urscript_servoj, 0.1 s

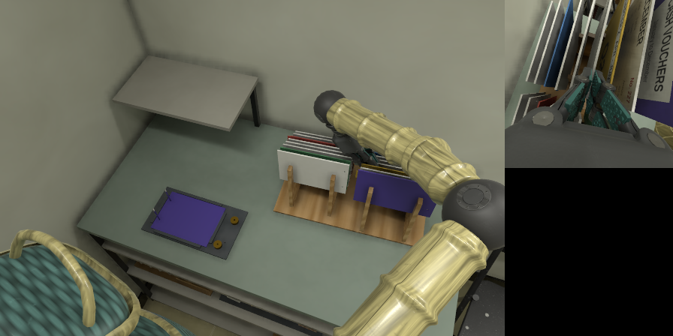R joints 112 29 57 90 -90 -94 142, 828 -232 243, 3 -52 -85, -100 -5 0, 4. Torso joints 712. Base. Camera 91 -293 1213, 51 31 -80, 39 -92 -11
servoj([1.9536, 0.5073, 0.9995, 1.5718, -1.5678, -1.6389, 2.4724])
rq_move(247)
set_torso([0.712])
set_base([0.000, 0.000, 0.0000])

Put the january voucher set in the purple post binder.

servoj([1.9963, 0.5424, 1.0251, 1.5694, -1.5219, -1.6438, 2.4248])
rq_move(255)
